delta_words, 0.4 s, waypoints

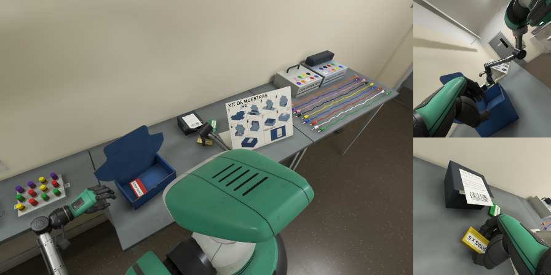R 21 937 852, 0 100 1, 16 -1 99, 38, tips 15 15 124, 21 68 126, 4 68 125, -12 68 121, -28 90 109. L -361 821 409, 48 74 47, -55 67 -50, 26, tips 15 -26 124, 21 -67 125, 4 -67 125, -13 -68 122, -27 -70 109. Base. Camera 1752, 2 73 68, 100 -3 0

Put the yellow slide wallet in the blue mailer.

R up 9 near 2 tipnear 1 close 18t501516498i500492498m500495499r500498500l500500500 L away 1 close 1t500500500i500500500m500500500r500500500l500500500 B500500500
